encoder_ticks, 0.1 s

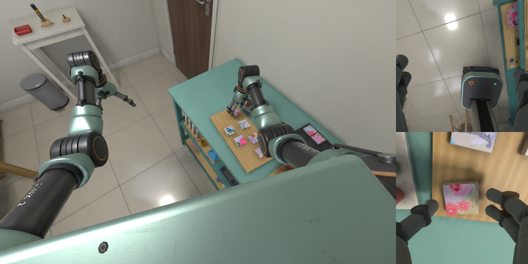R joints 33 14 62 12 -95 -120, 581 -357 51, 0 0 -100, -40 91 0, 59, tips 0 -39 146, 12 38 147, -12 38 147. L joints 51 0 52 0 -103 90, 656 237 160, 0 0 -100, 0 -100 0, 126, tips 0 75 145, 12 -74 147, -12 -74 147. Torso joints 782. Base. Camera 120 -16 727, 48 -13 -87, -25 -97 0
2422,2206,2752,2180,962,678,59,0,-39,146,12,38,147,-12,38,147,2630,2047,2641,2046,874,3073,126,0,75,145,12,-74,147,-12,-74,147,782,0,0,2048

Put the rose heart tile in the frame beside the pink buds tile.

2424,2202,2744,2176,971,679,60,0,-39,146,12,38,147,-12,38,147,2630,2047,2642,2047,873,3073,126,0,75,145,12,-74,147,-12,-74,147,782,0,0,2048
